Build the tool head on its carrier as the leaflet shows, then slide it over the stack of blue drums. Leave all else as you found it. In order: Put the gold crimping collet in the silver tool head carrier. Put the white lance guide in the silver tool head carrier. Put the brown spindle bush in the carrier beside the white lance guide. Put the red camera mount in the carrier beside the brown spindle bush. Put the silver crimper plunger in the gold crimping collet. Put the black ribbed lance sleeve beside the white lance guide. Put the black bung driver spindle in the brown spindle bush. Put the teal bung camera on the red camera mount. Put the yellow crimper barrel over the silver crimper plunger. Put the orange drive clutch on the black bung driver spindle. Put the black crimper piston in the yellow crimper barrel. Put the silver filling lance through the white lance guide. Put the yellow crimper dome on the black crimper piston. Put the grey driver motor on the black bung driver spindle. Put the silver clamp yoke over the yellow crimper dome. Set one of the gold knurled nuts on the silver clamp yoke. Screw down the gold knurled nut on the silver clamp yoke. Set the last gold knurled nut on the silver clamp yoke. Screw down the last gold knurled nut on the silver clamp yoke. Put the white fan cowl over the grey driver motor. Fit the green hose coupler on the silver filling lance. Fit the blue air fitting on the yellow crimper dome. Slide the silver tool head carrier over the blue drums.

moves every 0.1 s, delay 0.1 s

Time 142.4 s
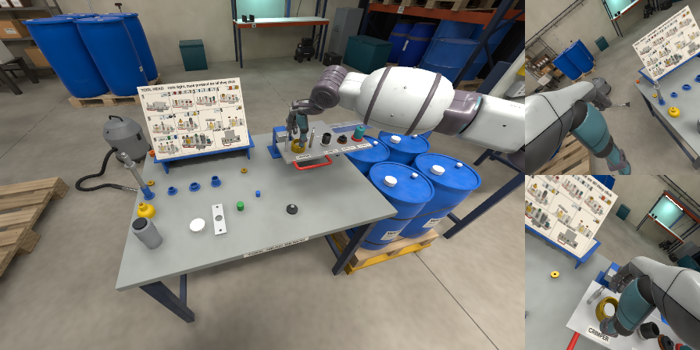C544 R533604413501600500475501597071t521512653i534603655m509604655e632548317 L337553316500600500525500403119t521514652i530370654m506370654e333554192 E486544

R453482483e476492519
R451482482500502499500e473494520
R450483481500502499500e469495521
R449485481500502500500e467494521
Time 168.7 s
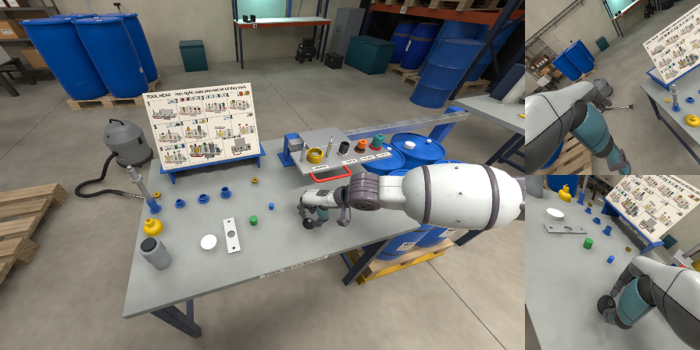C544 R544653352500600500429500570016t522533653i523583655m509554592e657554286 L337553316500600500525500403119t521514652i530370654m506370654e333554192 E486544

Rt499504500
Rt500503499i500497499m500500499
Rt500499500i500501500
Rt500502501i500498501
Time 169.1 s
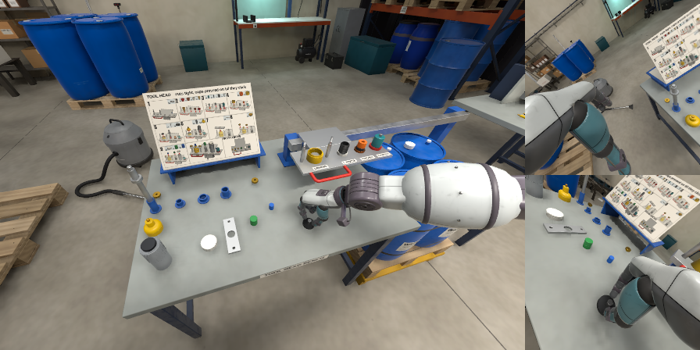C544 R544653352500600500429500570010t521536653i523579654m509554593e657554286 L337553316500600500525500403119t521514652i530370654m506370654e333554192 E486544

Rt500502501i500498501
Rt500504500i500496500
Rt500506500i501494500m500500501
Ri501494500
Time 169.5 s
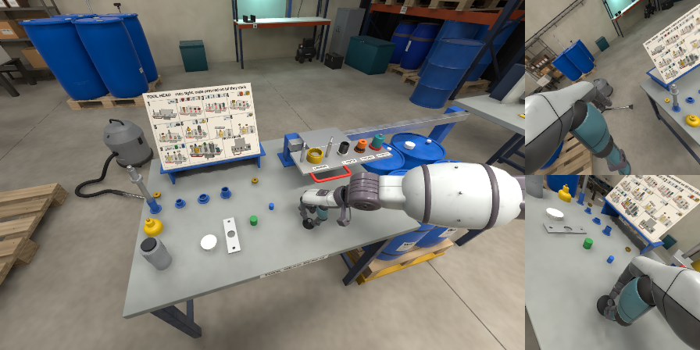C544 R544653352500600500429500570006t521539653i524576655m509554592e657554286 L337553316500600500525500403119t521514652i530370654m506370654e333554192 E486544

Rt500505500i501494500
Rt500499500i501494500
Rt501506498i501494498m500500499
Rt501513496i502488495m500499496
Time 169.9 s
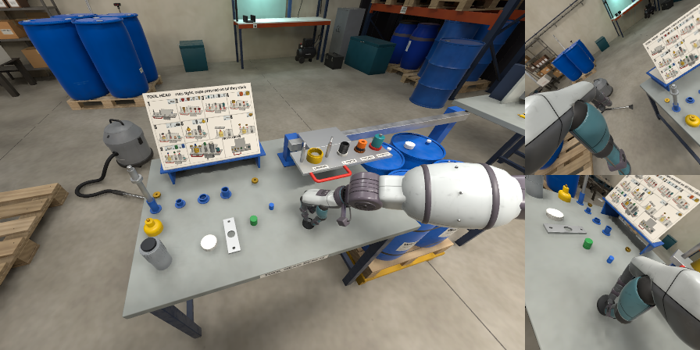C544 R544653352500600500429500570001t521541654i525570656m509554593e657554286 L337553316500600500525500403119t521514652i530370654m506370654e333554192 E486544

R500495500t502521493i503484493
R500488500t502519494m500500496
R500481500m500500496
R500478499m500500496
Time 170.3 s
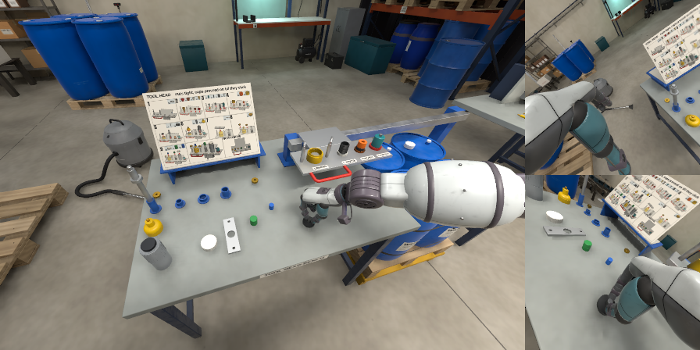C544 R544649352500600500429500570000t521543653i525570655m509554588e658552285 L337553316500600500525500403119t521514652i530370654m506370654e333554192 E486544

R499483499500499500500m500500496
R500492500
Rm500500496
hold
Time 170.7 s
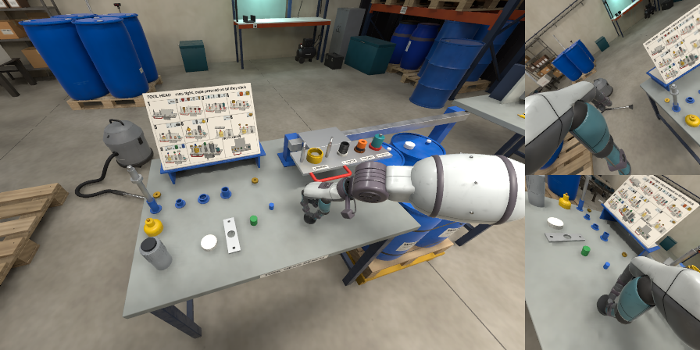C544 R544644352500600500428500570000t521544653i525570655m509554584e659551284 L337553316500600500525500403119t521514652i530370654m506370654e333554192 E486544

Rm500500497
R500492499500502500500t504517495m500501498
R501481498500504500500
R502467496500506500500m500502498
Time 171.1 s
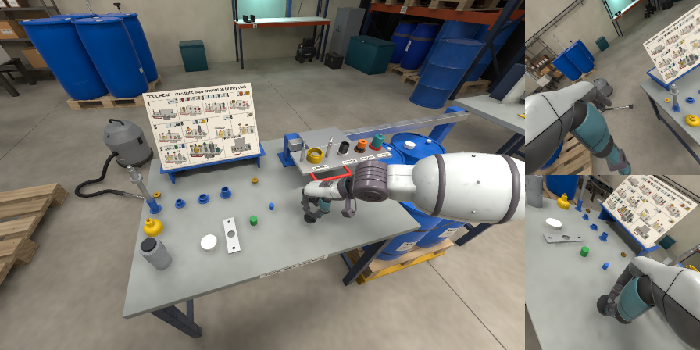C544 R544642352500600500430500571000t521544653i525571655m509554580e659551284 L337553316500600500525500403119t521514652i530370654m506370654e333554192 E486544

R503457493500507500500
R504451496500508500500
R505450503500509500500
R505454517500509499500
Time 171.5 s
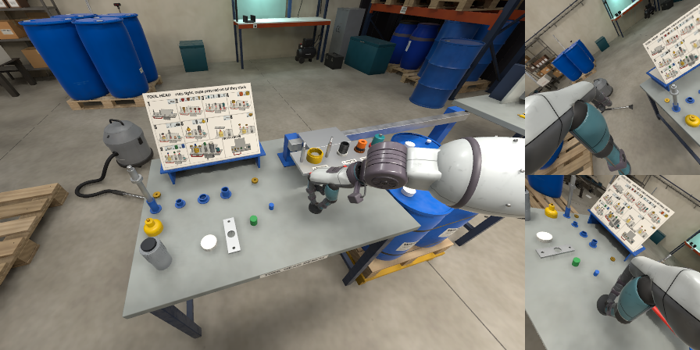C544 R545623350500600500438499578000t522544653i525571655m509556579e662546278 L337553316500600500525500403119t521514652i530370654m506370654e333554192 E486544

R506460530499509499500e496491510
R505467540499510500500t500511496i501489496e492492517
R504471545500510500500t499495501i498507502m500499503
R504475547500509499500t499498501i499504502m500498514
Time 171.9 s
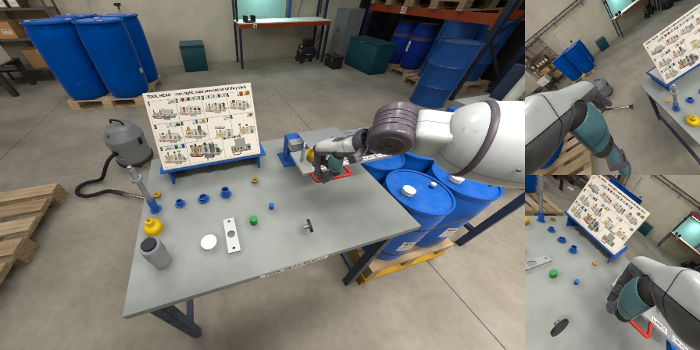C544 R548607364499600500450500587000t522549652i526564653m509556579e661542281 L337553316500600500525500403119t521514652i530370654m506370654e333554192 E486544

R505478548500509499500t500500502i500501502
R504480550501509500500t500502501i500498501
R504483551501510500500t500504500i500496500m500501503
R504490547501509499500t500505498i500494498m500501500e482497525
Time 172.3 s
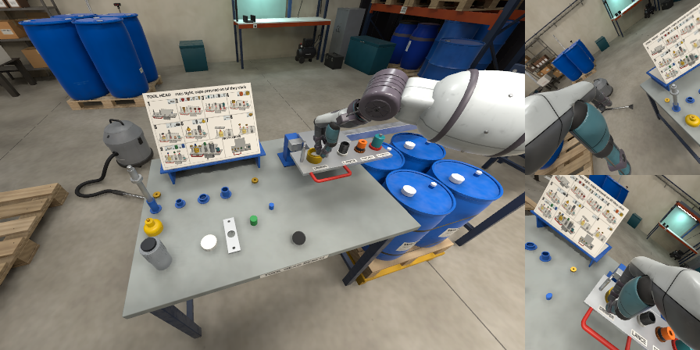C544 R550597385499600499462500593000t521548653i525567656m509554592e655542291 L337553316500600500525500403119t521514652i530370654m506370654e333554192 E486544

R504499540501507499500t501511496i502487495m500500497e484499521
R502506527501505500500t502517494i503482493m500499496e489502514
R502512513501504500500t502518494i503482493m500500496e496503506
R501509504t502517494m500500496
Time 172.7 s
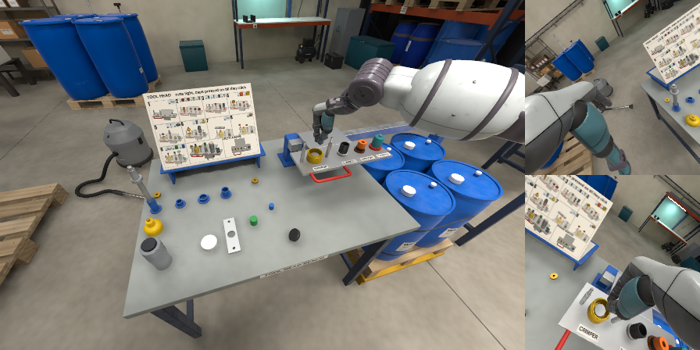C544 R551597399499600499471501596000t521550653i525565655m509554589e649542300 L337554316500600500525500403119t521514652i530370654m506370654e333554192 E486544

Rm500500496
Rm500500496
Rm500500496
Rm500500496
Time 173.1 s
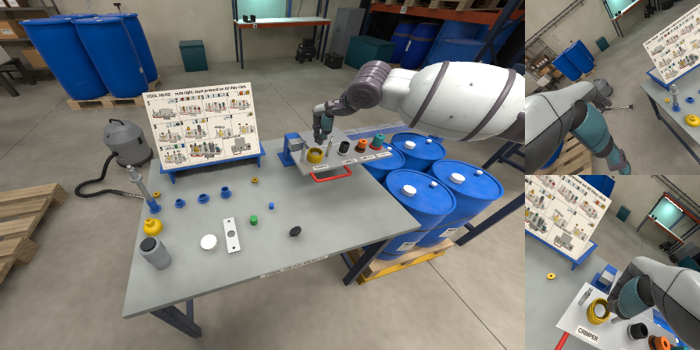C544 R551598399500600500473500596000t521551653i525565655m509554584e648542301 L337553316500600500525500403119t521514652i530370654m506370654e333554192 E486544

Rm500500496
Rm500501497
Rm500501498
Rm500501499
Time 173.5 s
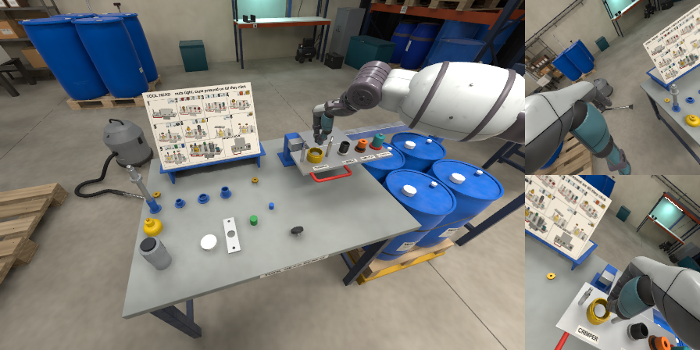C544 R551598399500600500472500596000t521551653i525565655m509555579e648542300 L337553316500600500525500403119t521514652i530370654m506370654e333554192 E486544

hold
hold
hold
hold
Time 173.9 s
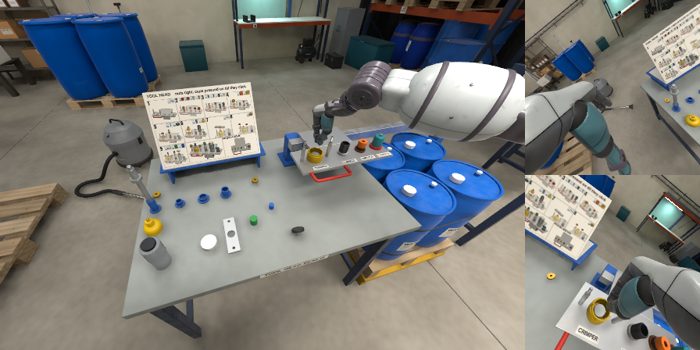C544 R551598399500600500472500596000t521551653i525565655m509556579e648542300 L337553316500600500525500403119t521514652i530370654m506370654e333554192 E486544

R501499493502497499500t502512495i502488495m500500501
R502499485504492497500t501492500i499508500m500499506
R503502476506488496500t500471501i497528501m500498510
R504505470507485496500t500465501i496540500m500500508
